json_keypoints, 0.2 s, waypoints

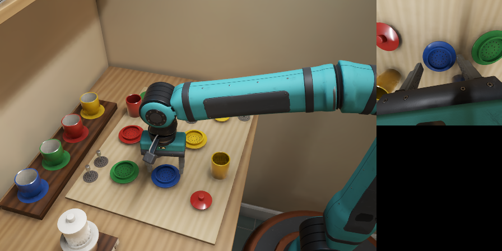R 508 206 52, 0 0 -100, 87 50 0, 76. Camera 125 653 768, 41 -60 -69, -83 -56 0
{"arm": {"points": [508.6, 205.7, 172.4, 466.7, 181.8, 52.4, 550.0, 229.9, 52.3]}}

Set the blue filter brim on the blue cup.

{"arm": {"points": [508.5, 205.9, 170.9, 466.7, 182.0, 51.0, 549.9, 230.1, 50.9]}}
